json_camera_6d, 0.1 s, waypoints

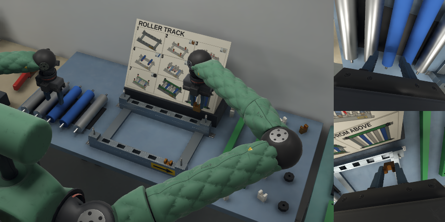R 121 -28 1706, 1 72 69, 89 31 -34, 29. L -476 -49 1838, 1 72 69, 90 29 -31, 57. Base. Camera 1322, -1 -72 -69
{"right": {"position": [0.121, -0.028, 1.706], "rotation": [0.458, -0.621, 0.636, 0.889, 0.309, -0.338], "gripper": 0.029}, "left": {"position": [-0.476, -0.049, 1.838], "rotation": [0.426, -0.630, 0.649, 0.905, 0.287, -0.315], "gripper": 0.057}, "base": [0.000, 0.000, 0.000]}

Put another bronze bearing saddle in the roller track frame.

{"right": {"position": [0.108, 0.006, 1.753], "rotation": [0.422, -0.633, 0.649, 0.907, 0.283, -0.313], "gripper": 0.000}, "left": {"position": [-0.475, -0.049, 1.837], "rotation": [0.432, -0.629, 0.647, 0.902, 0.294, -0.316], "gripper": 0.057}, "base": [0.000, 0.000, 0.000]}
